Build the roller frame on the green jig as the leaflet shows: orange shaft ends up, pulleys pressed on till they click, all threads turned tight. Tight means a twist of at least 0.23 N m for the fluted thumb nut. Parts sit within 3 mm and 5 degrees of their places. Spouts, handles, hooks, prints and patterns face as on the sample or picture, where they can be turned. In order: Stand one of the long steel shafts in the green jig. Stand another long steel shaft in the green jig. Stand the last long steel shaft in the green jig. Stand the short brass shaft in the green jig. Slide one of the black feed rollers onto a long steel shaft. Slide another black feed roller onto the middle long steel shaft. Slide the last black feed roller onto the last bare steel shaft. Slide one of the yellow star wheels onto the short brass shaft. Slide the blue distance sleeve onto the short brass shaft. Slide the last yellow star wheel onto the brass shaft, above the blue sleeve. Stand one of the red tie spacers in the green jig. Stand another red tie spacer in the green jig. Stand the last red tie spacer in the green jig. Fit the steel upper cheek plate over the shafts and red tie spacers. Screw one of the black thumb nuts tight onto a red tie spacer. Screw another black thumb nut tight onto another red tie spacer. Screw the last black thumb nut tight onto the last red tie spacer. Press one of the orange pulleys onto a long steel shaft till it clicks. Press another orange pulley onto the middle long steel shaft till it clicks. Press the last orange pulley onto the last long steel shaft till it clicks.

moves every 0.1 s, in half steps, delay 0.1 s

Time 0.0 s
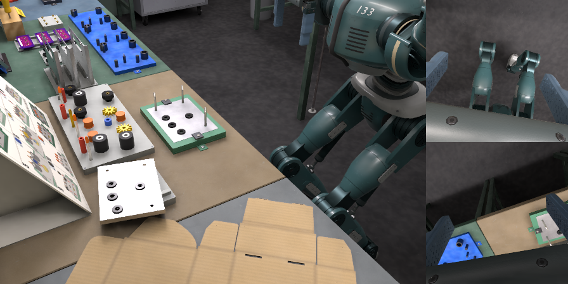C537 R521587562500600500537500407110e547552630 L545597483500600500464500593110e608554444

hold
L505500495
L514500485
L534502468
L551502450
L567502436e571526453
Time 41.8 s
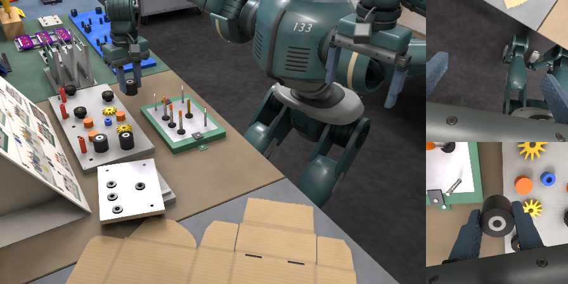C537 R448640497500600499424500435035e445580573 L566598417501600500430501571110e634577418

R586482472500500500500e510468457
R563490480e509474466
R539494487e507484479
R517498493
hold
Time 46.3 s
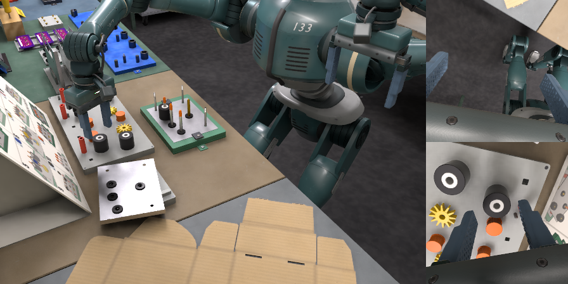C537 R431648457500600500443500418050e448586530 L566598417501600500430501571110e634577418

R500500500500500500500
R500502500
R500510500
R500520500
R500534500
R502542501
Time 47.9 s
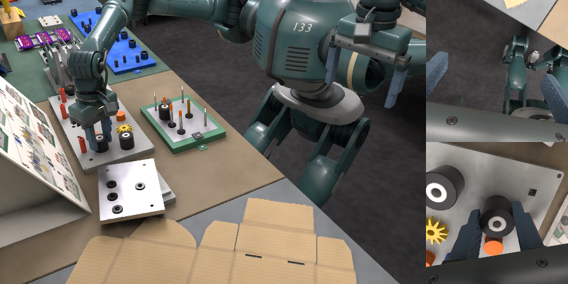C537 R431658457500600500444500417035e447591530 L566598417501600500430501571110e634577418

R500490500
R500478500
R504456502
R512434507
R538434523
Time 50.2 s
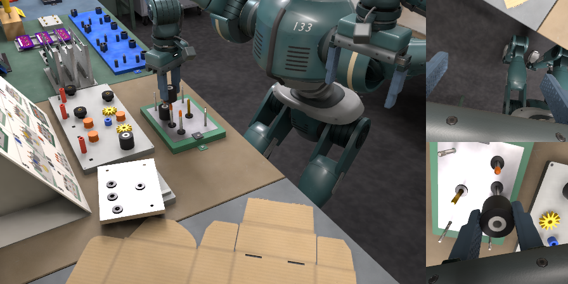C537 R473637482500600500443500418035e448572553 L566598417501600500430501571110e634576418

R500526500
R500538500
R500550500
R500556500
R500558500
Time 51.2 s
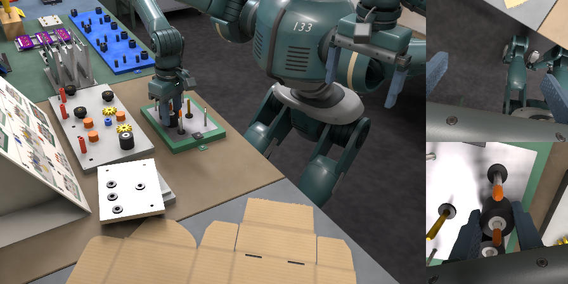C537 R474656482501600500443500418035e445579549 L567598417501600500430501571110e634576418

hold
R500502500500500500512
hold
hold
hold
hold
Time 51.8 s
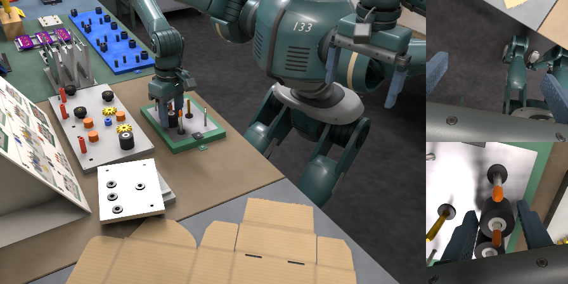C537 R474656482501600500443500418047e445579549 L566598417501600500430501571110e634577418

R500490500
R500478500
R500456500
R497438496
R484430487500504500500
R468436476500510500500
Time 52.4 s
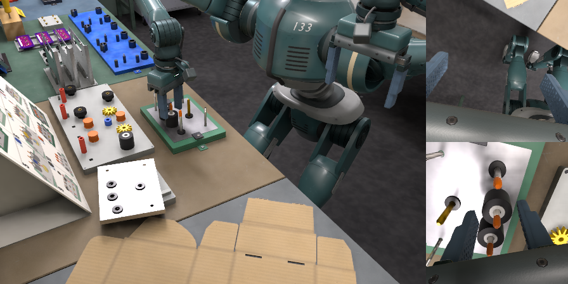C537 R473648482501600500443500418047e446576551 L566598417501600500430501571110e634577418

R448468458500514500500e507492479
R433504443500516500503e503506461
R426528439500520500500e501520453
R427534442500522500500e500526450
R435534448499520502500
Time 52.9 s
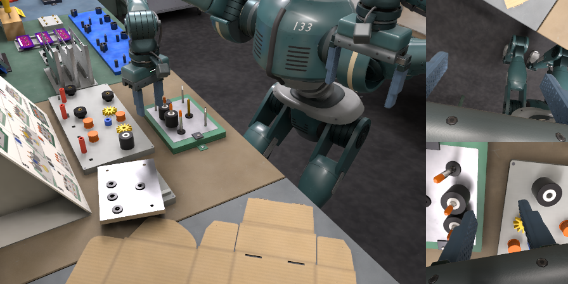C537 R460642471501600500433500426050e447576544 L566598417501600500430501571110e634577418

R446530457499516502500
R463522471499512502500
R478514481
R490506490
R496502498500502500500
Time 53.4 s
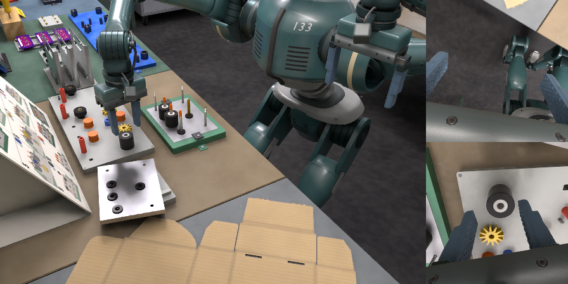C537 R447648461500600500424500435050e448581535 L566598417501600500430501571110e634576418

R500500500
R500500500500500500500
hold
hold
R500508500
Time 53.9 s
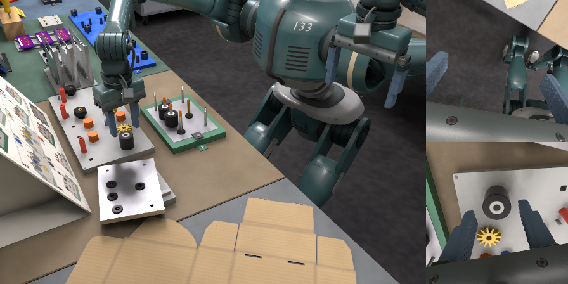C537 R447649460500600500423500436050e448582535 L566598417501600500430501571110e634576418

R500516500
R500530500
R500536500
R500534500
R500524500500498500494
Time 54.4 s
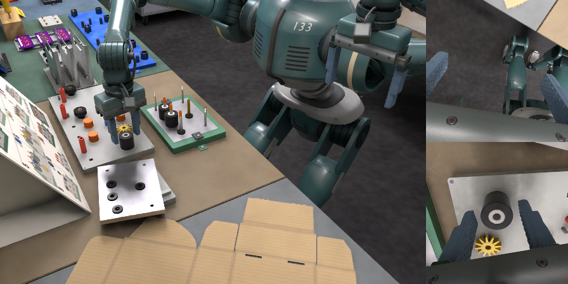C537 R447655460501600500424500436050e447584534 L566598417501600500430501571110e634576418

R500512500
R500506500
hold
hold
R500500500500500500460
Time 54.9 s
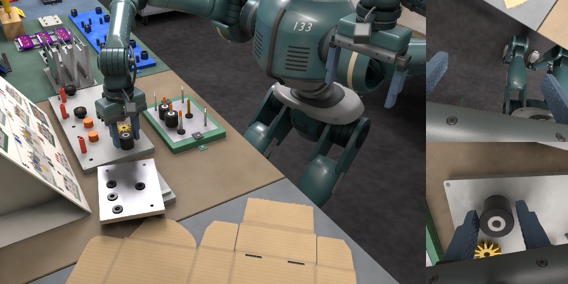C537 R447658460501600500424500435044e447586534 L566598417501600500430501571110e634576418

R500500500500500500460
R500500500500500500464
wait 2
R500490500
R504476502
R517456507
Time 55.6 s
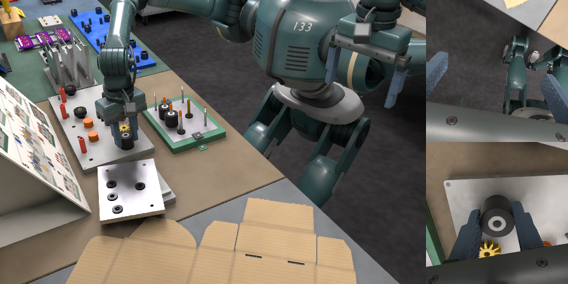C537 R447657460501600500424500435035e447585534 L566598417501600500430501571110e634576418

R534442514e508462518
R557440524e510454524
R578450533500502500500
R591456538
R591458538
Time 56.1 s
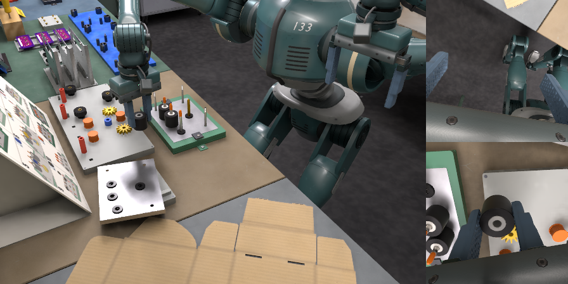C537 R458644465500600499424500435035e448576539 L566598417501600500430501571110e634576418

R585466537
R572476530
R552486522e511480504
R534494514e510484503
R517498507
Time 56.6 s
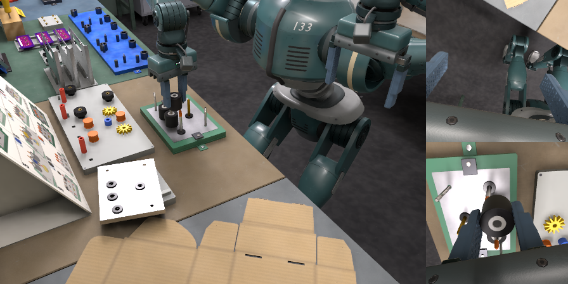C537 R478637474500600500423500436035e451569543 L566598417501600500430501571110e634576418

hold
hold
hold
R500510500
R500518500
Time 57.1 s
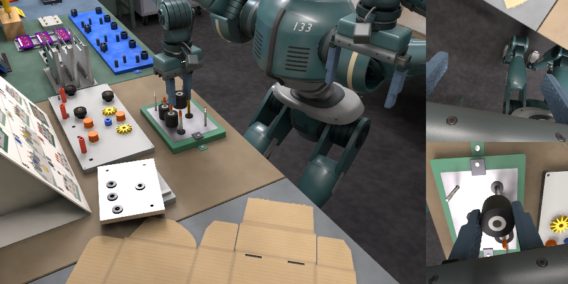C537 R480636475500600500423500436035e452568543 L566598417501600500430501571110e634577418

R500524500
R498526499
R498538499
R500550500
R499558502
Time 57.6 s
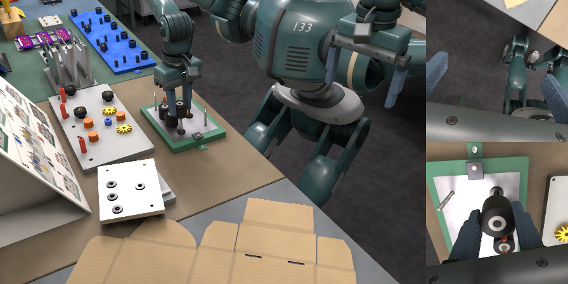C537 R480645475501600500423500436035e451571542 L566598417501600500430501571110e634577418

R500558500
R500544500
R502526501
R500510500
R500504500
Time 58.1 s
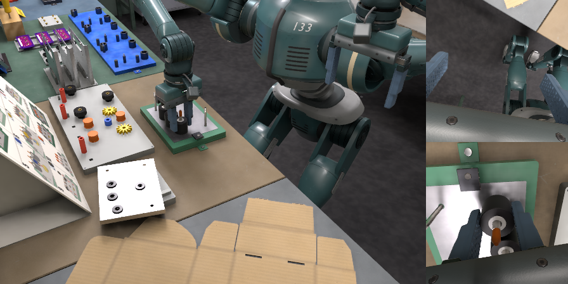C537 R480656475500600500423500436035e449576539 L566598417501600500430501571110e634577418

hold
hold
R500504500500500500512
hold
hold
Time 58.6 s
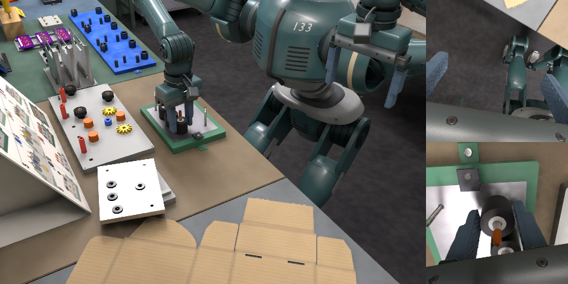C537 R480656475501600500423500436044e449576539 L566598417501600500430501571110e634577418

hold
R500496500
R500486500
R500472500e505482507
R500450500e509474512
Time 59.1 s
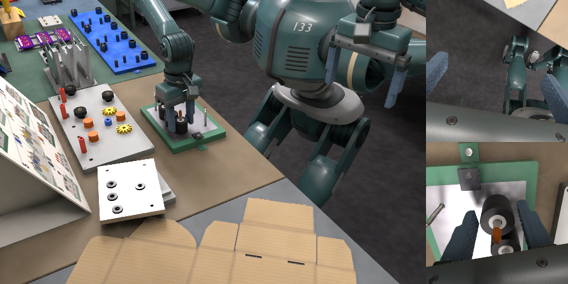C537 R480654475501600500423500436047e449576539 L566598417501600500430501571110e634577418

R494434503500502500500e509472521
R476428510500506500500
R453440520500510500503
R430470532500516500500
R413496542500520500500
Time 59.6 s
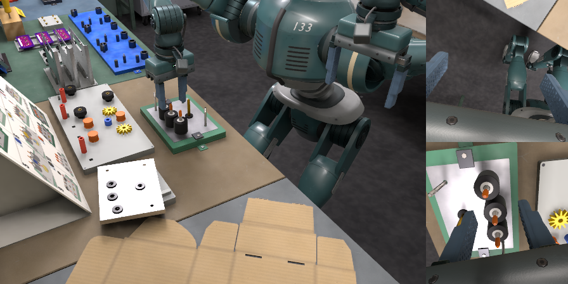C537 R473639477500600499420500440050e450570546 L566598417501600500430501571110e634577418

R406510547500522500500
R406516547502522501503e486520559
R408524543502522501500e490520552
R409530541500522500500e490526547
R413538542500520500500e490530540
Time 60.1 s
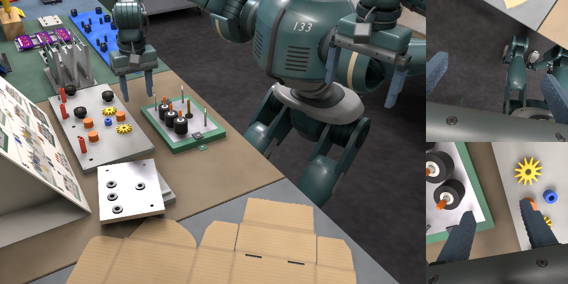C537 R449643489501600500410500457053e445576562 L566598417500600500430501571110e634576418

R416538541500520500500
R425534537502518501500
R438528530502514501503
R457520520499510502500e494526515
R475512512499506502500e494524511
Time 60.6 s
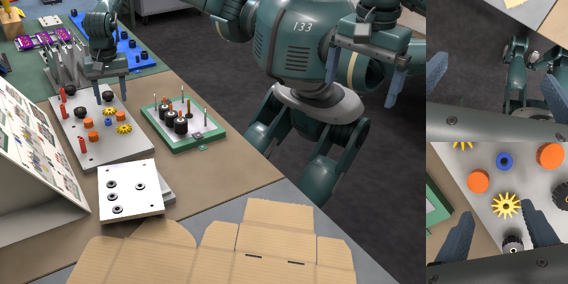C537 R430651498501600500404501471056e443583571 L566598417501600500430501571110e634576418

hold
R497500501
hold
hold
R501506498
R501514498
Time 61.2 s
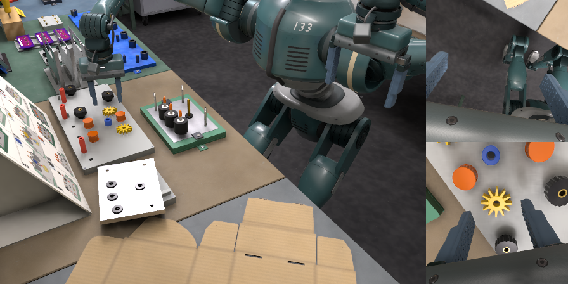C537 R428652499500600499404500473056e443586572 L566598417501600500430501571110e634577418

R502526501
R502532501
R500528500
R500518500500500500494
R500510500
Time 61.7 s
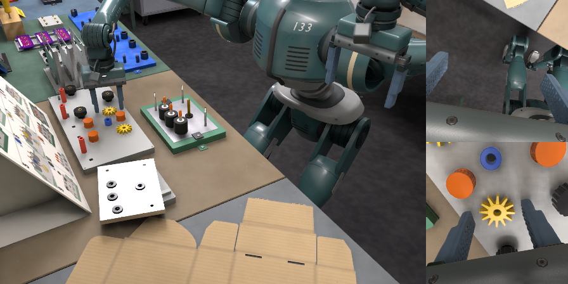C537 R428659499500600499404500473056e442588572 L566598417501600500430501571110e634577418

R500506500
hold
hold
R500500500500500500460
R500500500500500500460
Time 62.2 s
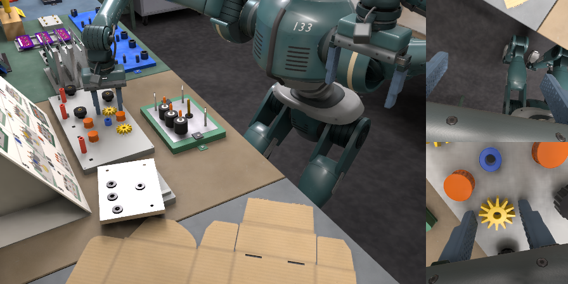C537 R428660499500600500404500473046e442589571 L566598417501600500430501571110e634577418

R500500500500500500460
hold
R500498500
R500488500
R503476499
R509458500
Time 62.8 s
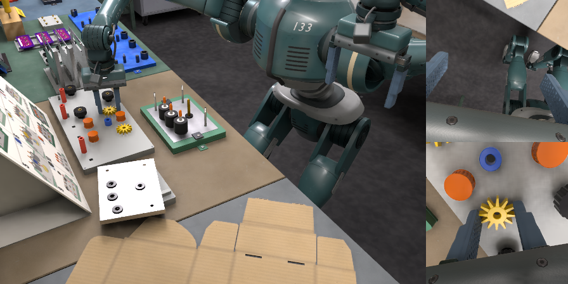C537 R428659499500600500404500473039e442589572 L566598417501600500430501571110e634577418

R517446498
R527454496500506500500
R539470496500514500500
R557474495501520498500e507478499
R577470492501522498500e509472496
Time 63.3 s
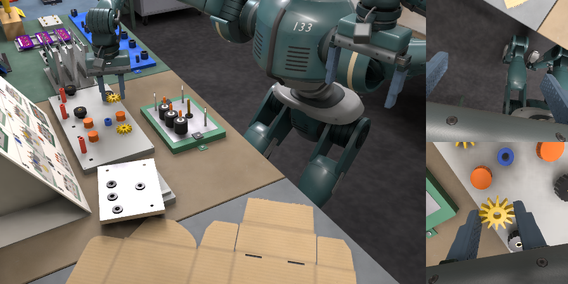C537 R433648498500600499403500478039e443585573 L566598417501600500430501571110e634577418

R589468492500526500500e510470494
R592470491500528500500
R587474491500524500500
R584478491501520498500
R592486491501524498500
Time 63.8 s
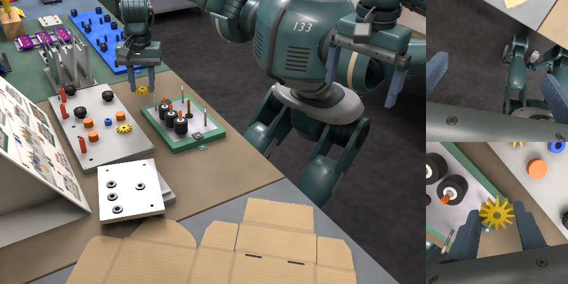C537 R456641497500600500400500500039e446577571 L566598417501600500430501571110e634576418

R599496490500528500500e515464465
R597506489498528499500e516464459
R582514492499524497500
R557516495499516497500
R536514497501508498500
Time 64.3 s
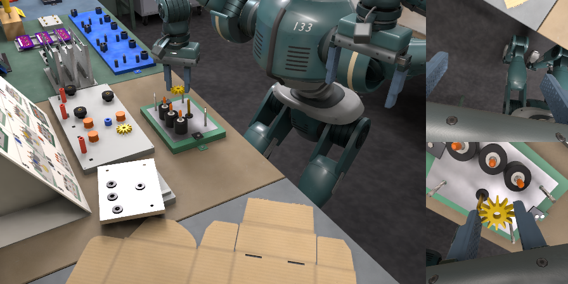C537 R479640495500600500402500522039e449569562 L567598417501600500430501571110e634576418

R517506498
hold
R500500500
hold
R498502499
R498508499
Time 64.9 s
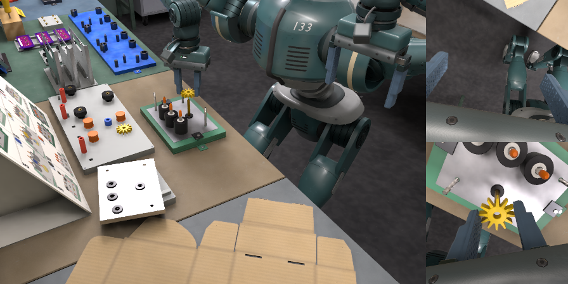C537 R484642494501600501403501526039e449568558 L566598417501600500430501571110e634576418

R500516500499500502500
R500520500
R500524500
R500532500
R500538500
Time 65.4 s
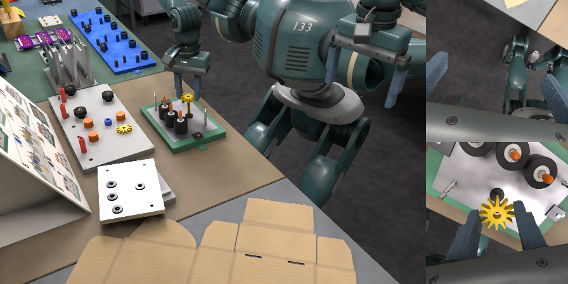C537 R484646494500600500403500526039e449570557 L566598417501600500430501571110e634576418

R500544500
R500548500
R500538500e496510486
R500524500e498506492
R500510500e499502497
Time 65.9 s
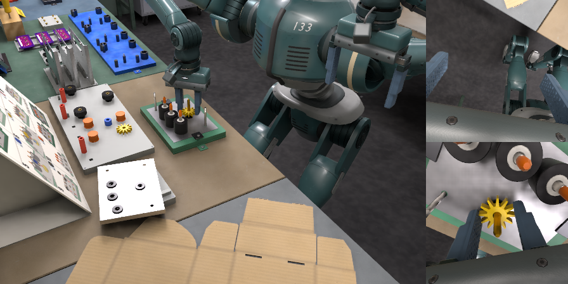C537 R484657494500600500403500526039e447574553 L566598417501600500430501571110e634576418

hold
hold
R499504502500500500514
hold
R500502500
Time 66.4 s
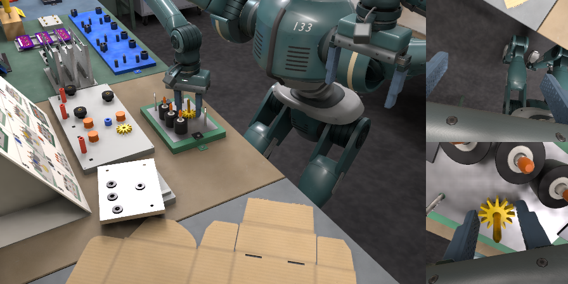C537 R484658494500600500403500526049e447574553 L566598417501600500430501571110e634577418

hold
R500492500
R500480500
R500458500
R499432497
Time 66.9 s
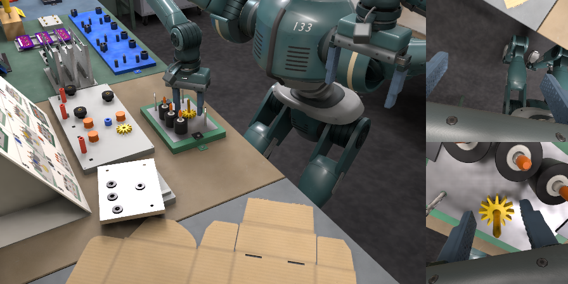C537 R484656494500600500403500526053e447573553 L566598417501600500430501571110e634577418

R482422495500500500497
R452432492500498500500
R420454488500496500495e498504533
R399480484500496500500e494514524
R391500482500496500496e489522512
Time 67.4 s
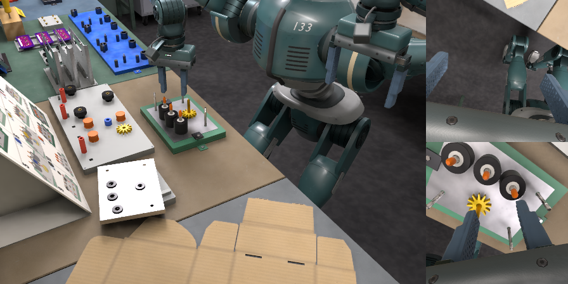C537 R472640492500600499403500524045e448571561 L566598417501600500430501571110e634577418

R389514483500494500500e486528501
R389526483502494501496e485528494
R393538483e486532488
R402544483500496500500e487532482
R410544485499496502500e488530480
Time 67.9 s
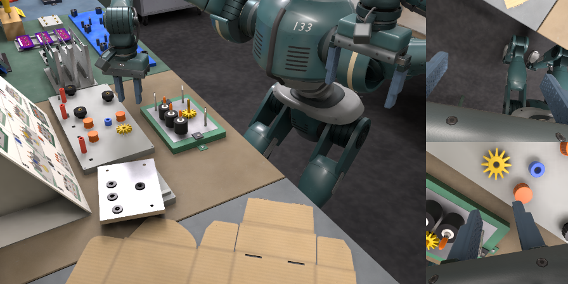C537 R444646487501600500402501520037e445578562 L566598417501600500430501571110e634577418

R429536488499496502497e491522479
R453526490
R473514495
hold
hold
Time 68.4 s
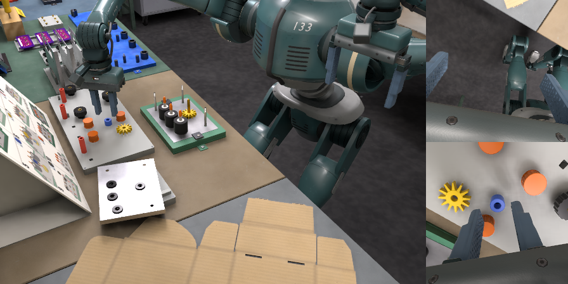C537 R430652484501600500402501517034e443583557 L566598417501600500430501571110e634576418

hold
hold
hold
R503500499
hold
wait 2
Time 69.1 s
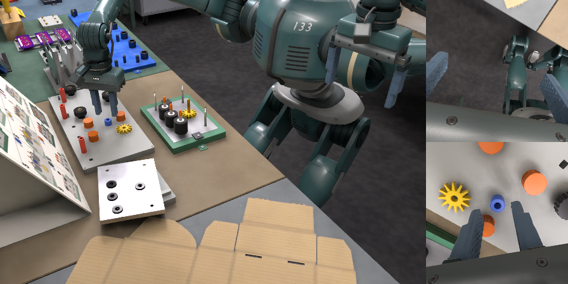C537 R430652484500600499402500518034e443583558 L566598417501600500430501571110e634576418

R500506500
R500512500
R499524502500498500500
R500530500
R500526500
R500518500500500500494
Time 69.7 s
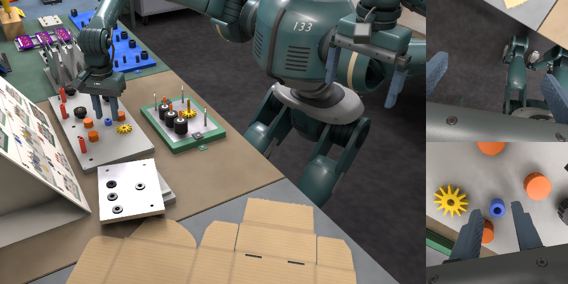C537 R430657484500600499401500517034e442585557 L566598417501600500430501571110e634576418

R500510500
R500506500
hold
hold
R500500500500500500472
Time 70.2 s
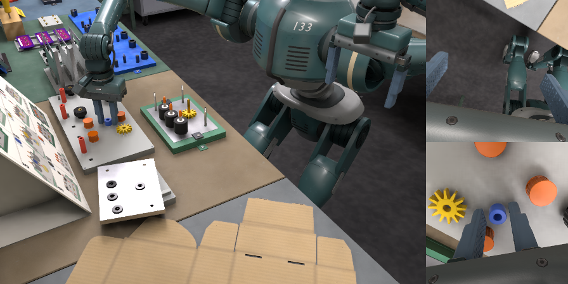C537 R430660484500600499401500517028e442586557 L566598417501600500430501571110e634576418

hold
hold
hold
R500498500
R500490500
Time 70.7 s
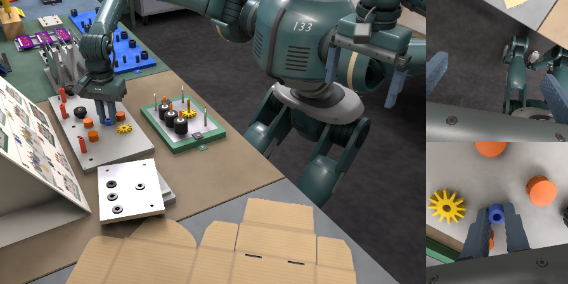C537 R430660484500600499401500517018e442586557 L566598417501600500430501571110e634576418

R503476499
R511456501
R525442504
R554444509
R582454513e512468520
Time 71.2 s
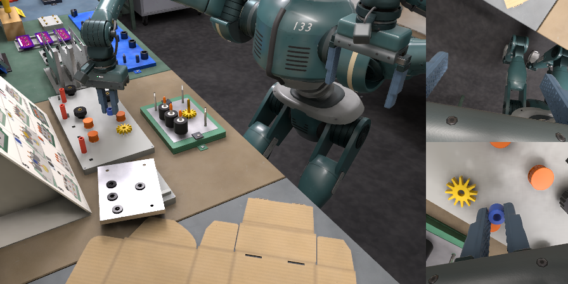C537 R434650485500600499401500517018e443583559 L566598417501600500430501571110e634576418

R596462516e515466519
R598466517
R601470516
R602474517
R604482518
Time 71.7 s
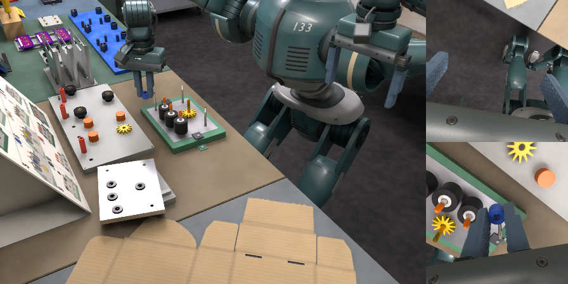C537 R459640490500600500401500517018e446575563 L566598417501600500430501571110e634577418

R602492517e515472490
R593500514e514472483
R577508513
R550514509
R523518504
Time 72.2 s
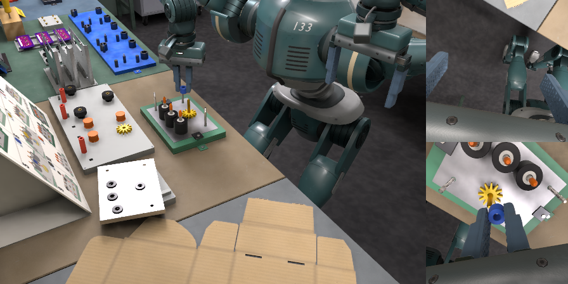C537 R483640494500600500401500517018e449568560 L566598417501600500430501571110e634576418

R509512500
hold
R500500500
hold
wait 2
R498510499500502500500
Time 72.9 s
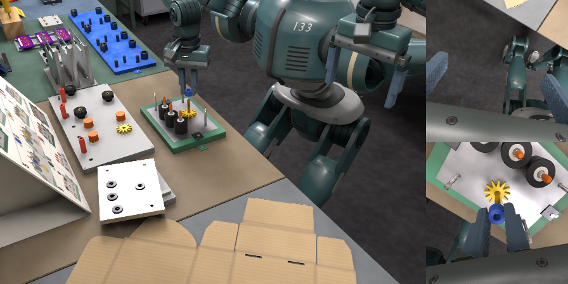C537 R484642494500600500401500517018e449568558 L566598417501600500430501571110e634576418

R498520499
R500526500
R500528500
R500540500
R500548500
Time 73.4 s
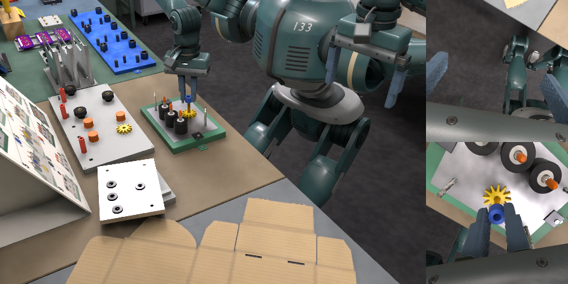C537 R484648494500600500402500518018e448570557 L566598417501600500430501571110e634576418

R500542500
R500528500e499504490
R500514500
hold
hold
